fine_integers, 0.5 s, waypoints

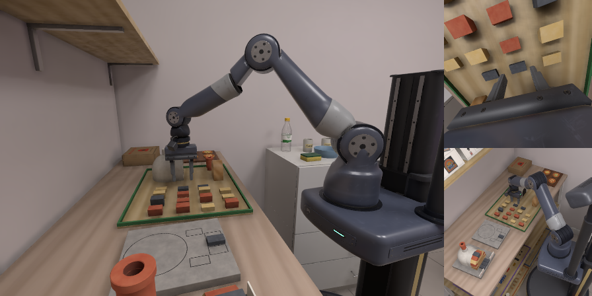R 525 -296 56, 0 0 -100, 99 -11 0, 52. Base. Camera 592 465 335, -27 -94 -22, -96 28 -1
52536,-29597,5636,-23402,-20918,14,5196,0,0,0

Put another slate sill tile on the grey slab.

52603,-29592,2029,-23401,-20916,13,5196,13,-13,-1
